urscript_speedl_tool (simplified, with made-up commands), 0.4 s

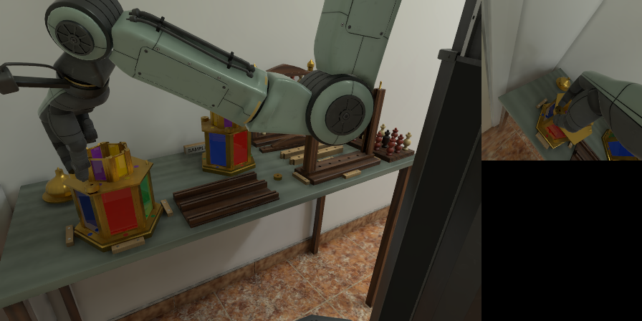R -289 230 453, -1 100 -1, -73 -1 68, 9, tips 19 37 149, 21 75 150, 8 54 75, -13 51 67. Base. Camera 423, 0 43 90, 100 1 0

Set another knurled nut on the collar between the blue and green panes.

speedl(in_tool([-0.231, 0.038, -0.080, 0.00, -0.01, 0.66]), a=5)
rq_move(255)
set_thumb([0.000, 0.000, 0.000])
set_index([0.000, 0.000, 0.000])
set_middle([0.000, 0.000, 0.000])
set_ring([0.000, 0.000, 0.000])
set_base([0.000, 0.000, 0.000])
